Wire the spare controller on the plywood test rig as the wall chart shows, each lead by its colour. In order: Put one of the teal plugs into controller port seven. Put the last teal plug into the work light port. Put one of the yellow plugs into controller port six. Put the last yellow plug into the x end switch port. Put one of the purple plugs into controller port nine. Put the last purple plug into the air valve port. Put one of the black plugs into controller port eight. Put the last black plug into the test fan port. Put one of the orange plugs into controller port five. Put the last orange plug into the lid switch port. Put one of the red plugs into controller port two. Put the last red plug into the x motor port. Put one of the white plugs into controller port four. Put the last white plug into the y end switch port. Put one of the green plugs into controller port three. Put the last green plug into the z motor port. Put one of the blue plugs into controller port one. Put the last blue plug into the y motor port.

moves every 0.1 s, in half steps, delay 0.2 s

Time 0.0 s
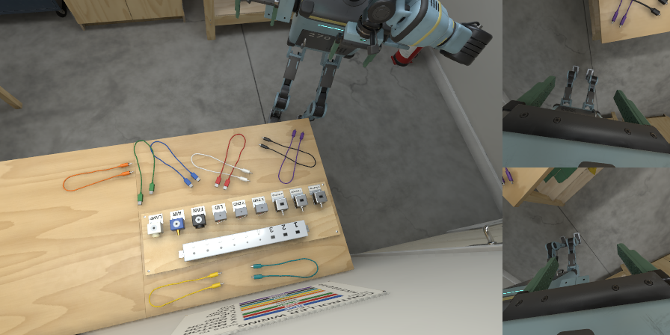C570 R517678449499600500402499519110e475645510 L597684414501600500402501519110e671647405

hold
R500494500 L500494500e496508492
R500482500e497488498 L502482501e487518484
R500466503e495478497 L502466501e480514479
R500454503497500500500e498464499 L499452502497500500500e479502485
R500446503e500454503 L499444502e479488492
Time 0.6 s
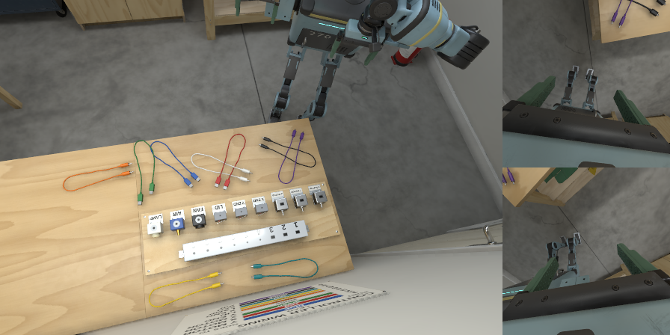C570 R517675449499600500402499519110e475643510 L597681414501600500402501519110e670649403

R500446503e503450502 L502448501e482482497
R500452500e505450503 L500452500e487478501
R500460497e502454504 L500460500e490476503
R500462500e502454504 L500462500e492474504
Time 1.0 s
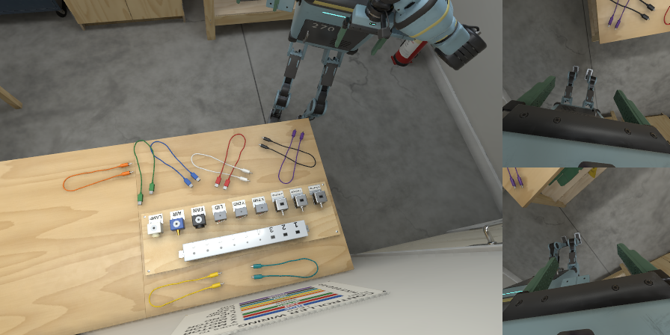C570 R517664450499600498402499519110e475634510 L597669415500600499402500519110e665647401

R500460500e504452505 L500462500e495470507
R498468499e502452504 L500468497e501470508
R500486497503500500500e500462500 L499486494503500500500e505478506
R499500494e500482497 L498500496
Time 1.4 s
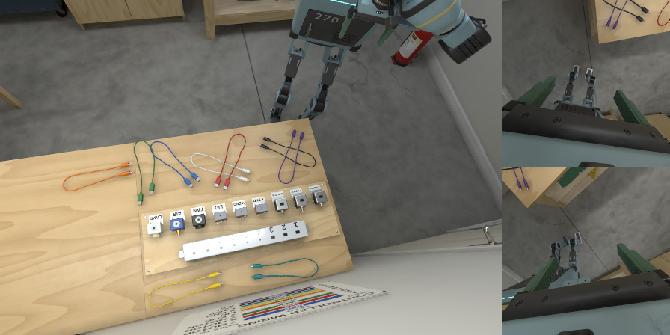C570 R517655449499600498402500519110e476624511 L597660415500600499402501519110e664641402

Re499500494 L500506497
hold
hold
hold
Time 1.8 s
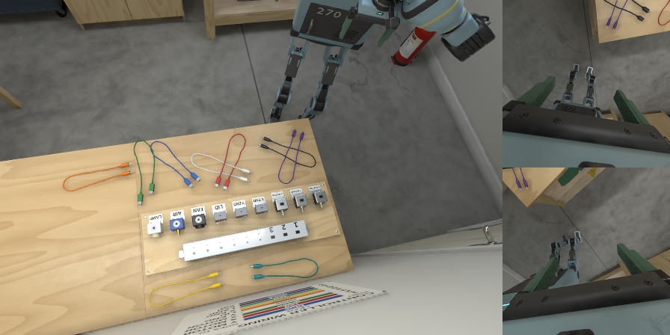C570 R517655448499600500402499519110e476619511 L597660414501600501402501519110e665639402

hold
B502498500
B505494501
B508491501
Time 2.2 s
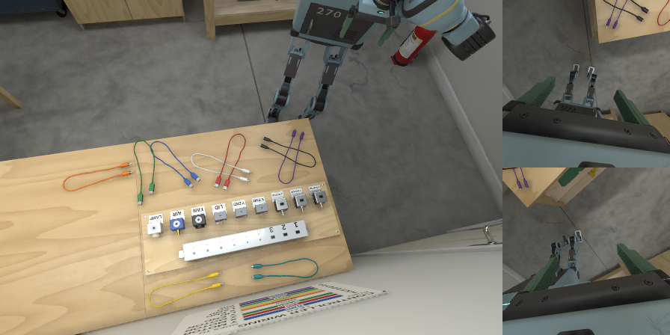C570 R517654449499600499402499519110e476619511 L597660414501600500402500519110e665639402

B510488501
B513485501
B515483502
B518480502
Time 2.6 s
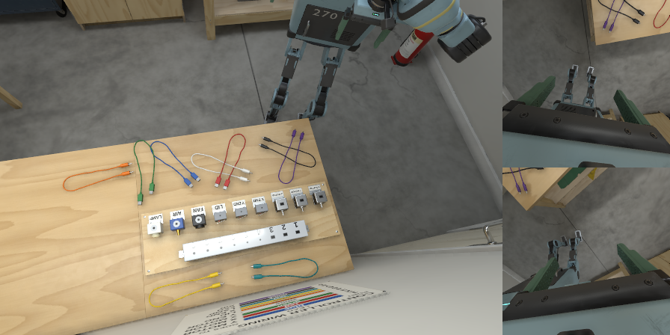C570 R513654446499600499402499519110e472619508 L592660411500600500402500519110e661639400

B520477502
B522475502
B524473503
B526471503
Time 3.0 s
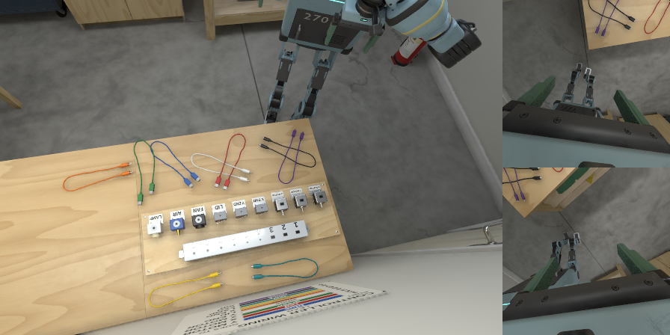C570 R502654439499600499402499518110e462619502 L582660405500600500402500518110e652639395

B528468503
B529466503
B530465503
B531464503
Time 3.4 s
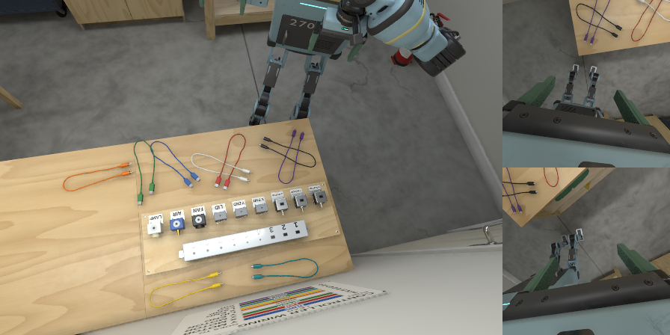C570 R488654429499600499401499517110e447619492 L568659396500600500402500517110e638639387

R502500501 B533463503
B534462504
B534462504
B534461504
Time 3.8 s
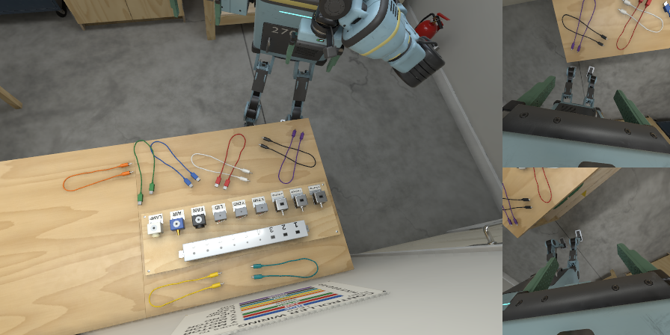C570 R471654417499600499401499516110e429619480 L551659385500600500401500516110e621639376

B535461504
B535460504
B534461503
B534461503
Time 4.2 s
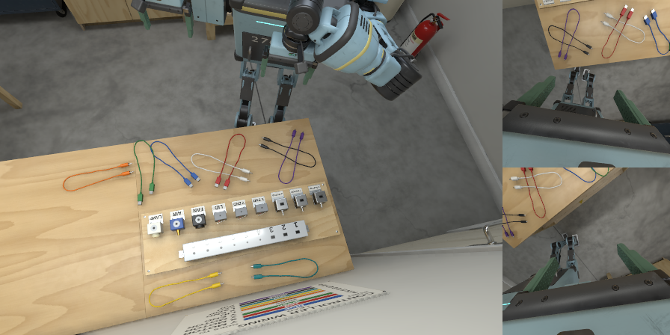C570 R452654404499600499401500515110e410619466 L533659372501600500401500515110e603639365

B533462504
B532463504
B531465503
B530466503
